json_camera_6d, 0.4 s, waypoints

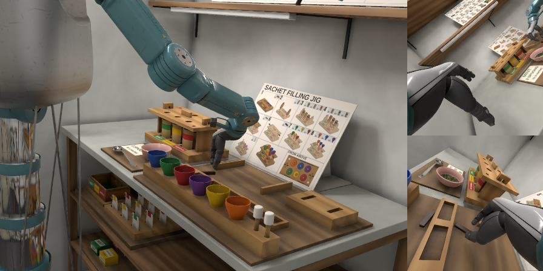R 33 85 1407, -26 94 21, -20 -27 94, 11, tips 15 28 124, 15 65 125, 6 44 75. L -490 -219 1692, 43 82 36, -86 50 -10, 96, tips 15 12 123, 21 -106 124, 4 -106 125. Base. Camera 495, 7 -96 -26
{"right": {"position": [0.033, 0.085, 1.407], "rotation": [-0.943, -0.206, -0.261, -0.202, -0.267, 0.942], "gripper": 0.011, "thumb": [0.015, 0.028, 0.124], "index": [0.015, 0.065, 0.125], "middle": [0.006, 0.044, 0.075]}, "left": {"position": [-0.490, -0.219, 1.692], "rotation": [0.265, 0.269, -0.926, -0.861, 0.499, -0.102], "gripper": 0.096, "thumb": [0.015, 0.012, 0.123], "index": [0.021, -0.106, 0.124], "middle": [0.004, -0.106, 0.125]}, "base": [0.000, 0.000, 0.000]}

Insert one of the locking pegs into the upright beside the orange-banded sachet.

{"right": {"position": [0.032, 0.110, 1.416], "rotation": [-0.939, -0.212, -0.270, -0.211, -0.264, 0.941], "gripper": 0.011, "thumb": [0.015, 0.028, 0.125], "index": [0.014, 0.065, 0.125], "middle": [0.006, 0.044, 0.075]}, "left": {"position": [-0.490, -0.219, 1.692], "rotation": [0.265, 0.268, -0.926, -0.861, 0.499, -0.102], "gripper": 0.096, "thumb": [0.015, 0.012, 0.123], "index": [0.021, -0.106, 0.124], "middle": [0.004, -0.106, 0.125]}, "base": [0.000, 0.000, 0.000]}
